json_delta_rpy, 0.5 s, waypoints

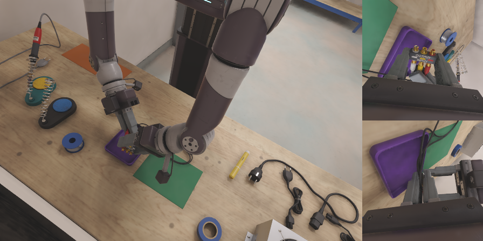R 490 74 56, 36 72 -59, -30 69 66, 10. L 529 100 60, 17 -70 -69, 39 -60 70, 50. Camera 749 288 588, -58 -17 -79, -50 85 18

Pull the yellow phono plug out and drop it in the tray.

{"right": {"position": {"x": -18.9, "y": -9.3, "z": 2.5}, "rotation": {"roll": 0.1, "pitch": 0.1, "yaw": 0.2}, "grip": 0.00}, "left": {"position": {"x": 3.4, "y": 1.2, "z": -0.5}, "rotation": {"roll": 0.4, "pitch": -0.5, "yaw": 0.5}, "grip": 0.43}}
